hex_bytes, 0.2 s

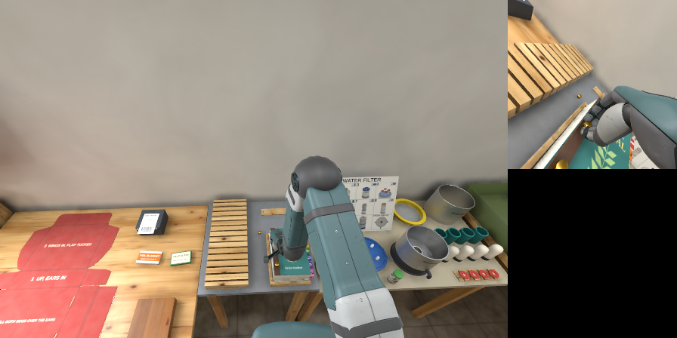R 90 905 449, 0 100 0, -18 0 98, 8, tips 15 34 124, 21 59 125, 4 56 125. Base. Camera 1028, 0 70 72, 100 0 0

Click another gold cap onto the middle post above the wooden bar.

8008007E7800800800FFF800800800800800800800800800800800800
